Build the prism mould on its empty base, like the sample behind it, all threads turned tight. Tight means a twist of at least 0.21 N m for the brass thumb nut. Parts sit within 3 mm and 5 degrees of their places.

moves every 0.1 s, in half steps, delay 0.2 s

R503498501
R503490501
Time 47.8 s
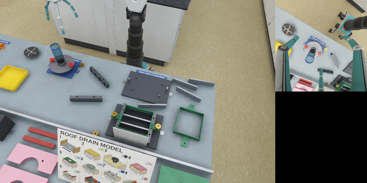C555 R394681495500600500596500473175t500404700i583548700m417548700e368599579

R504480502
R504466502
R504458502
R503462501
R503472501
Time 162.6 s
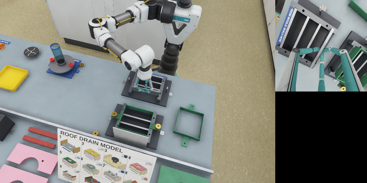C555 R520733410508600500474502404004t500489698i504505696m496506696e452673473

R501500495503500510500
R502500499501500506500
R502500503500500504500
R503498510500500504500
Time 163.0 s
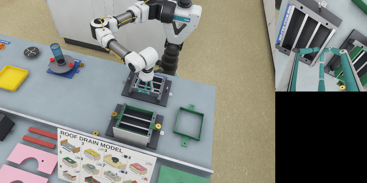C555 R519734409502600502473502404004t500488698i503505696m496505696e456671470

R505498511
R504498507
R503498501
R502500496
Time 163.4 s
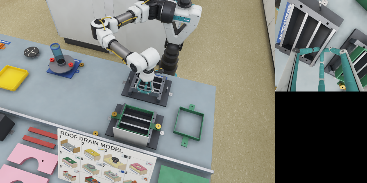C555 R519734410499600502473502404004t500489698i503506696m496506696e456671470

R501500495
R502502499499500498500
R502504503499500494500
hold
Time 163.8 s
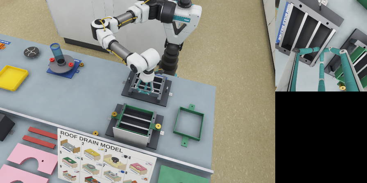C555 R519735410499600502473502404003t500488698i504505696m496505696e456671469

hold
hold
hold
hold
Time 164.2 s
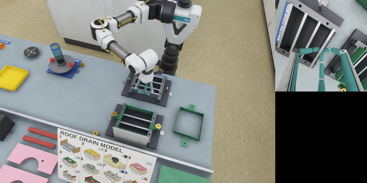C555 R520737410502600502474502404004t500488698i504505696m496505696e455673470

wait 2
R504504502
R504514502
R504522502
R503524501
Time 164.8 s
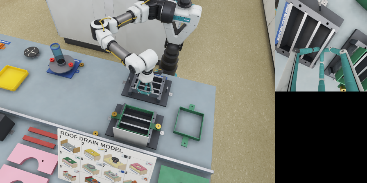C555 R520737410502600502473502404004t500488698i504505696m496505696e455673470

R503520501
R504516502t500520492i480486489m520486489
Rt500507498i493495497m507495497
Rt500499500i501500500m499500500
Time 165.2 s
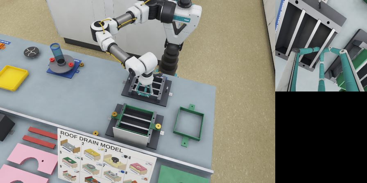C555 R520742410502600502473502404004t500488698i504505696m496505696e455675470

R503496501t500499500i501501500m499501500
Rt500498500i501500500m499500500
Rt500498500i502501500m499501500
Rm498501500
hold
Ri504501501m496501501
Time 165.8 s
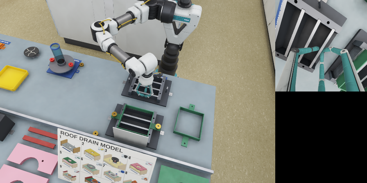C555 R520743410502600502474502404011t500484698i507508697m493508697e455676470

Rt500498501i506501502m494501502
Ri507502502m493501502
Rt500497501i506501502m494501502
Ri504501501m496501501
hold
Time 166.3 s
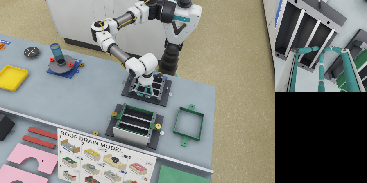C555 R520743410502600502474502404019t500483699i512509698m487509699e455676470

hold
Ri501500500
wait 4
R503486501
R506472499498504501500t500497500i503501500m497501500
R518450491498512501500t500491500i507504500m492504500
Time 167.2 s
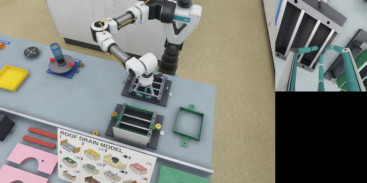C555 R520743410502600502474502404025t500481699i517510699m484510700e455676470

R534438479500524500500t500486500i512507500m488507500
R557444463500542500500t500484500i514509500m486509500
R578458451501556502500t500483500i515509500m485509500
R590478443501566502500t500483500i515509500m485509500
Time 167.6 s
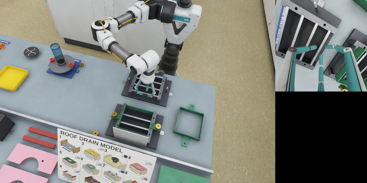C555 R522736408502600501467502406041t500472699i523513699m477513700e457672468

R592488440501570502500t500483500i516509500m484509500e582484434
R590496441499570503500t500483500i516509500m484509500e583486440
R590496441499570503500t500483500i516509500m484509500e585486446
R590498441498570501500t500483500i515509500m485509500
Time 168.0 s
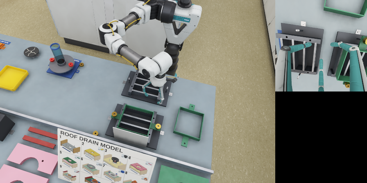C555 R536731398502600502435503424086t500450699i542525700m458525700e470669457

R592498440498570501500t500484500i515508500m485508500
R592498440498570501500
R592498440498570501500
R590498441497570502500
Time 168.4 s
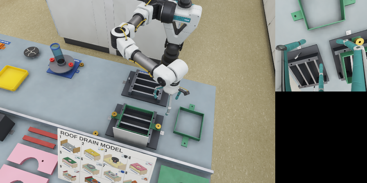C555 R554731386501600501407502464136t500426700i564537700m436537700e491666445

R589502442497568502500
R583510445498564501500
R575520450498558501500
R555528464498544501500
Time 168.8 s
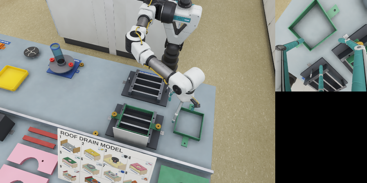C555 R568731376501600501400501500141t500423700i567538700m433538700e506666440

R538532477498528501500
R519526489498514501500
R508518498
hold
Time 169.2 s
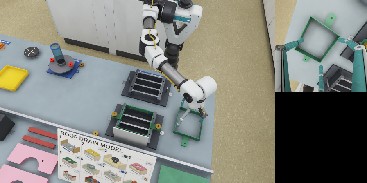C555 R579736368500600501405500531141t500423700i567538700m433538700e523669437

R502502503
hold
hold
hold
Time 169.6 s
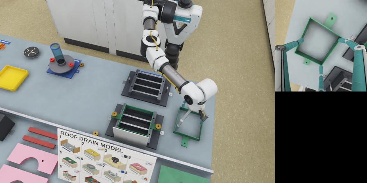C555 R579738368500600500405500532141t500423700i567538700m433538700e523669437

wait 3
R502506503
R502518503
R502534503
R501544502
R501542502
R502536503
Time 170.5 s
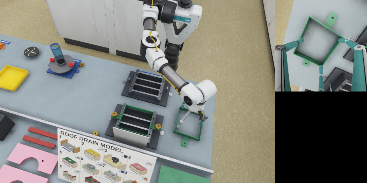C555 R579741368500600500405500532141t500423700i567538700m433538700e523671437

R504522502
R502512503t500496500i503502500m497502500
R501504502t500491500i508505500m493505500
R501502502t500486500i512507500m488507500
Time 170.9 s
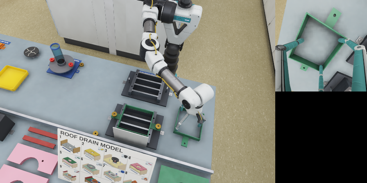C555 R579748368500600500405500532141t500423700i567538700m433538700e522675437

Rt500485500i513508500m487508500
Rt500487499i515508498m485508498
Rt500485497i517510496m483510496
Rt500483496i519511494m481511494
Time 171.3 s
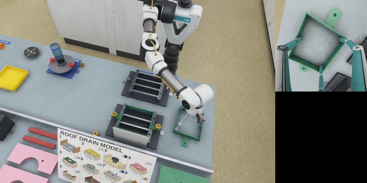C555 R579748368500600500405500532153t500415702i571541702m429541702e522675437

Rt500481495i521513493m479513492
Rt500479493i523514491m477514490
Rt500477491i526515489m474516488
R504506502500500500500t500475490i528517487m472517487
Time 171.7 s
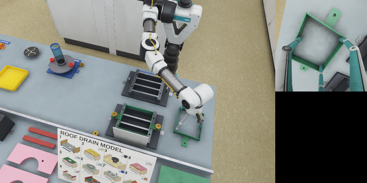C555 R579748368500600500405500532155t500414704i572541705m428541705e522675437

Rt500473489i530518486m470518486
Rt500471488i532519484m468520484
Rt500470487i534521482m466521482
R504504502i536522481m463522481
R504492502i538524480m461524480
R504476502i540525478m459525478
R499446505500496500500t500469488i542526477m457526477
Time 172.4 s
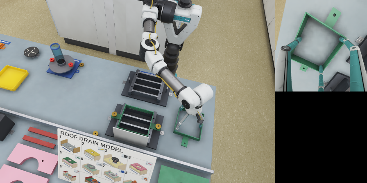C555 R579748368500600500405500532154t500414703i572541704m429541704e522675437

R493412511500492500500i544527475m455528475
R477392528499480498500i545527475m454528474
R461396544499466498500t500468487i545528474
R443420560499452498500t500468487i546528474m454528474
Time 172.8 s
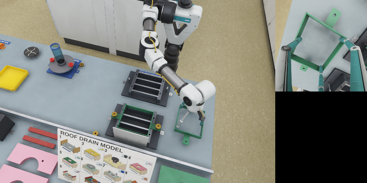C555 R578737370500600500404500527154t500415703i572541703m428541703e519669438

R433446571500442500500
R426472578500438500500
R423486582500436500500
R423492582502434499500
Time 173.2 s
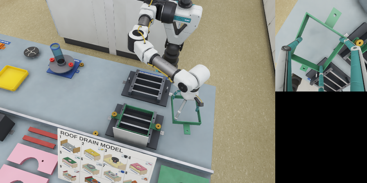C555 R568727379500600499400500499154t500415703i572542703m428542703e506664440

R423494582502434499500i546527474
R425494581503434501500m454527474
R425494581503434501500
R427494580502434499500
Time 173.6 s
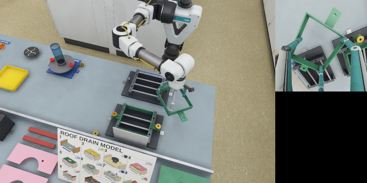C555 R554726393500600499409500459154t500415703i572542703m428542703e486664447

R427494580502434499500
R425496581502434499500
R427496580503436501500
R432498574503442501500
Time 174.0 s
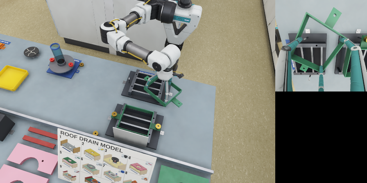C555 R540726407500600499433499426154t500415703i572542703m428542703e470666457

R441500564502448499500
R456502550502460499500i547527474
R468504536502470499500
R483504522503482501500m453527474
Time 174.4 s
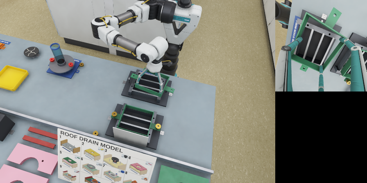C555 R528727420500600499463499407154t500415703i572542703m428542703e457668469

R493504511
R499500505
hold
R504494502500500500500
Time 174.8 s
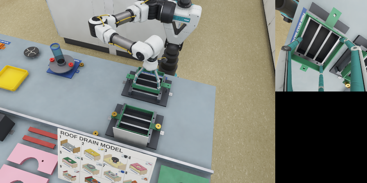C555 R524729423500600500473500404154t500415703i572542703m428542703e453670474

hold
hold
Rm453526474
Ri547526474
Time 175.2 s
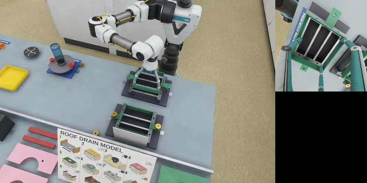C555 R524729423500600499473499404154t500415703i572542703m428542703e452670474

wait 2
R501500502503500501500
R501506502
R504510502
R504510502502500499500
R504508502
R501506502
